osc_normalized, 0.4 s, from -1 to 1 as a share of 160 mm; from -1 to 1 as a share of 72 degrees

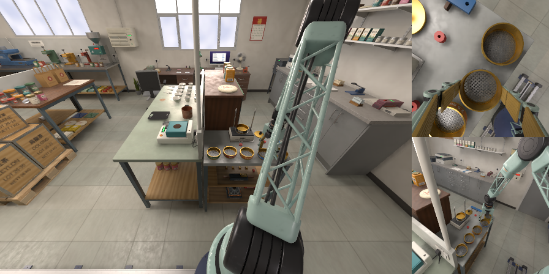R 314 -670 53, 0 0 -100, -97 26 0, 106. Base. Camera 46 154 804, 59 -50 -63, -65 -76 0

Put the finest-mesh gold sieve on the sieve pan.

[0.240, -0.054, 0.370, 0.000, 0.000, 0.000, -0.07, 0.000, 0.000, 0.000]
